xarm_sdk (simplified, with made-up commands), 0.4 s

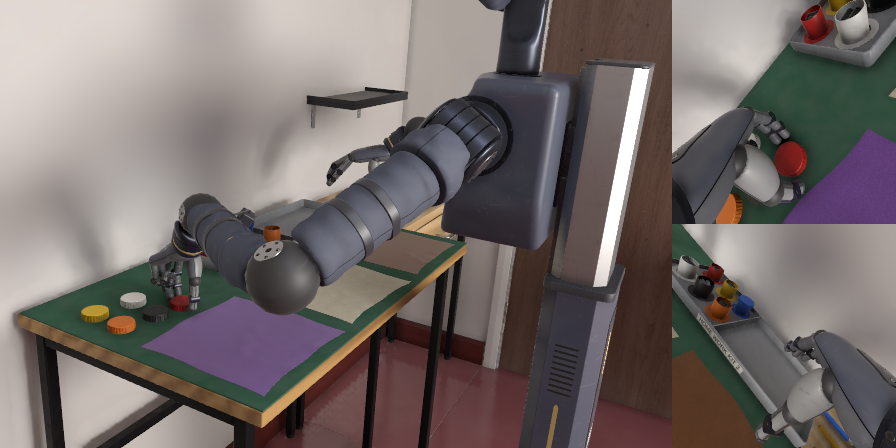R 496 -283 122, 27 12 -96, 87 41 29, 96, tips 15 -12 123, 21 106 124, 4 106 125, -13 107 122, -28 104 102. L 549 286 18, 0 0 -100, -94 35 0, 58, tips 15 -10 124, 23 -83 125, 6 -83 125, -10 -40 66, -21 -39 59. Base. Camera -226 1129 541, 45 -84 -31, -87 -49 5
right.set_servo_cartesian([496.4, -283.0, 122.2, 162.9, 0.0, 115.1])
right.set_gripper_position(850)
right.move_thumb(14.9, -12.1, 123.1)
right.move_index(21.1, 105.7, 124.2)
right.move_middle(4.0, 106.3, 125.3)
right.move_ring(-12.5, 106.7, 121.6)
right.move_little(-28.1, 104.4, 102.2)
left.set_servo_cartesian([548.6, 286.2, 18.0, 179.8, -0.3, -110.3])
left.set_gripper_position(516)
left.move_thumb(14.9, -10.0, 124.0)
left.move_index(23.3, -83.4, 125.3)
left.move_middle(6.3, -83.2, 125.4)
left.move_ring(-9.6, -40.0, 65.8)
left.move_little(-21.0, -38.8, 59.2)
base.move(0.0, 0.0, 0.0)

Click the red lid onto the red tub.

right.set_servo_cartesian([496.3, -283.2, 122.2, 162.9, 0.0, 115.1])
right.move_thumb(14.9, -12.0, 123.1)
left.set_servo_cartesian([549.0, 286.5, 14.7, 179.8, -0.2, -110.3])
left.set_gripper_position(425)
left.move_thumb(14.9, -16.0, 124.0)
left.move_index(23.3, -78.4, 125.2)
left.move_middle(6.3, -78.0, 125.2)
left.move_ring(-9.7, -39.9, 65.4)
left.move_little(-20.7, -39.1, 58.4)
